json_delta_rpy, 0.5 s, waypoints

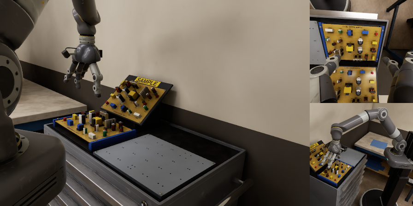R 685 185 167, 2 2 -100, 48 87 2, 125, tips 0 -74 177, 30 123 158, 0 75 179, -30 125 157. Base. Camera -177 -329 378, 93 25 -26, 27 -96 5

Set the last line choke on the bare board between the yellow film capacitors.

{"arm": {"position": {"x": -10.1, "y": -10.8, "z": 26.8}, "rotation": {"roll": -0.9, "pitch": 0.9, "yaw": 0.0}, "grip": 1.00, "thumb": {"thumb_x": 0.0, "thumb_y": -19.4, "thumb_z": -1.5}, "index": {"index_x": 0.0, "index_y": 1.6, "index_z": -1.1}, "middle": {"middle_x": 0.0, "middle_y": 15.3, "middle_z": -0.7}, "ring": {"ring_x": 0.0, "ring_y": -0.6, "ring_z": -0.1}}}
